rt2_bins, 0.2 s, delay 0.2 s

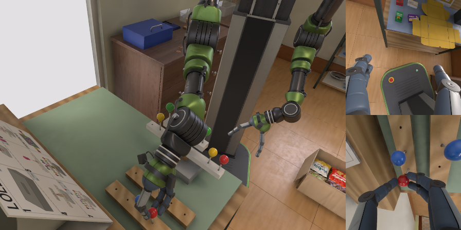R 779 -168 878, 32 2 -95, -83 48 -27, 18, tips 0 -19 145, 12 15 147, -12 16 146. L 255 83 705, 44 -33 -83, -38 -91 16, 126, tips 0 75 145, 12 -74 147, -12 -74 147. Base. Camera 1063 -89 1455, -74 -16 -65, -29 95 10

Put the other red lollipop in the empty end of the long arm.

0 128 128 132 128 128 128 255 128 127 129 128 128 128 128 128 128 128 128 128 128 128 128 0 128 128 128 128 128 128 128 128 128 128 128 128
